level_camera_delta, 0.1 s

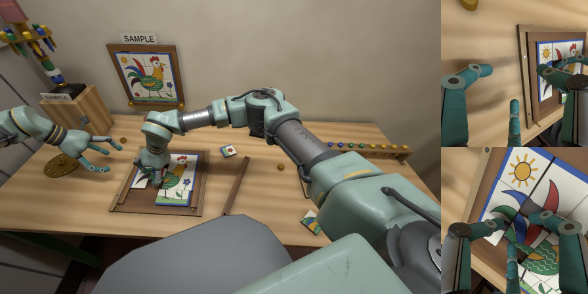R -243 541 371, -34 94 2, 94 34 -6, 49, tips 0 -27 144, 33 13 145, -33 14 146. L -404 503 420, 50 84 22, 76 -55 34, 77, tips 0 46 147, 40 -23 147, -41 -24 147. Base. Head -21 47. Camera 571, 0 73 68, 100 0 0

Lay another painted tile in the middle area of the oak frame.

R500502500500500500486t500500500i486497496m514497496 L500500500500500500499t500499500i499501500m501500500
